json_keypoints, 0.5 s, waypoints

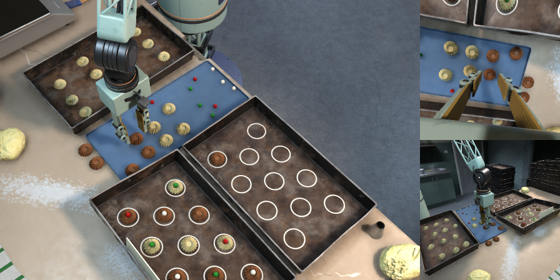R 78 -763 925, 0 0 -100, -50 -86 0, 52. Base. Camera 534 -1454 2111, -16 52 -84, 95 31 1
{"arm": {"points": [78.1, -762.7, 1044.9, 95.9, -731.4, 924.9, 59.7, -793.9, 924.9]}, "base": [0.0, 0.0, 0.000]}

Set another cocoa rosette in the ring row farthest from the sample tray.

{"arm": {"points": [78.6, -761.1, 1019.8, 96.5, -729.9, 899.8, 60.2, -792.4, 899.9]}, "base": [0.1, 0.0, 0.000]}
